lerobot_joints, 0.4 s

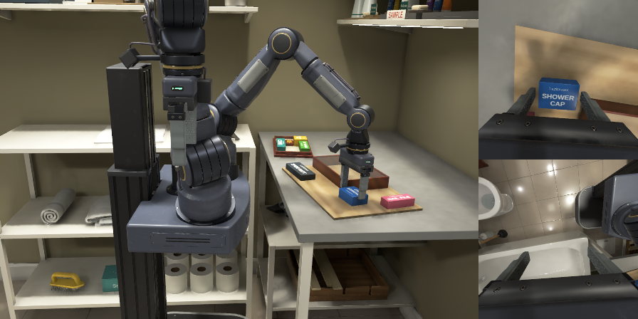R joints 60 -26 -13 94 -11 92 -75, 67 -484 328, 0 0 -100, 0 100 0, 110. L joints -33 49 -16 88 -8 52 48, 492 33 46, -1 0 -100, -36 93 0, 84. Torso joints 499. Base. Camera 177 -1148 531, -3 95 -32, 100 3 1
{"right_j1.pos": 60.4, "right_j2.pos": -26.4, "right_j3.pos": -12.6, "right_j4.pos": 94.1, "right_j5.pos": -11.5, "right_j6.pos": 92.3, "right_j7.pos": -75.0, "right_grip.pos": 100, "left_j1.pos": -33.1, "left_j2.pos": 49.4, "left_j3.pos": -16.3, "left_j4.pos": 88.2, "left_j5.pos": -7.8, "left_j6.pos": 51.6, "left_j7.pos": 48.0, "left_grip.pos": 77, "t1.pos": 499.5, "forward.pos": 0.0, "left.pos": 0.0, "turn_left.pos": 0.0}

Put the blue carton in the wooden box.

{"right_j1.pos": 60.4, "right_j2.pos": -26.4, "right_j3.pos": -12.6, "right_j4.pos": 94.1, "right_j5.pos": -11.5, "right_j6.pos": 92.3, "right_j7.pos": -75.0, "right_grip.pos": 100, "left_j1.pos": -32.7, "left_j2.pos": 50.1, "left_j3.pos": -16.2, "left_j4.pos": 88.6, "left_j5.pos": -7.8, "left_j6.pos": 50.4, "left_j7.pos": 48.0, "left_grip.pos": 77, "t1.pos": 499.5, "forward.pos": 0.0, "left.pos": 0.0, "turn_left.pos": 0.0}
